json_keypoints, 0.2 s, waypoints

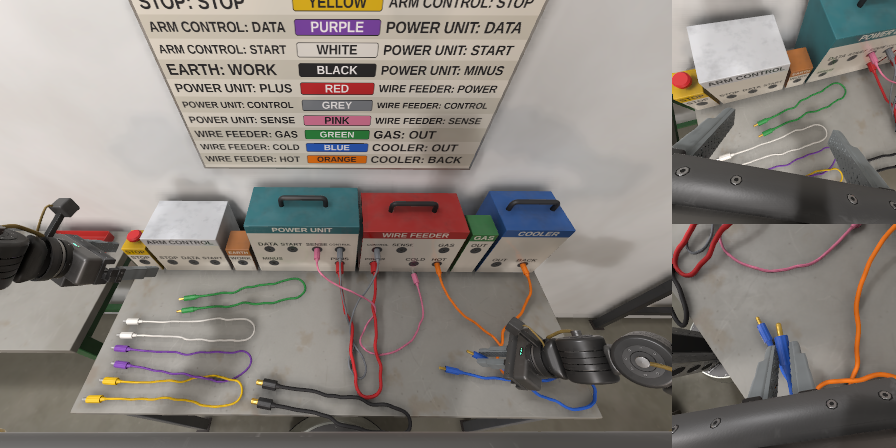R 309 -350 88, 23 44 -87, 89 -46 0, 14. L 440 415 315, 50 -28 -82, -48 -88 0, 110. Base. Head 0 51. Camera 126 0 820, 62 0 -78, 0 -100 0
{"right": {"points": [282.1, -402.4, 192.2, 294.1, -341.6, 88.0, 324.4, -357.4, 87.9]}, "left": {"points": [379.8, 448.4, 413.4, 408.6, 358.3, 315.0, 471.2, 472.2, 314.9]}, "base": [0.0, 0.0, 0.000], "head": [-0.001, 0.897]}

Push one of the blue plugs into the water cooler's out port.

{"right": {"points": [303.5, -418.4, 196.1, 331.4, -364.8, 91.9, 347.4, -377.1, 91.8]}, "left": {"points": [379.8, 448.3, 413.5, 408.6, 358.2, 315.1, 471.1, 472.2, 315.0]}, "head": [-0.001, 0.896]}
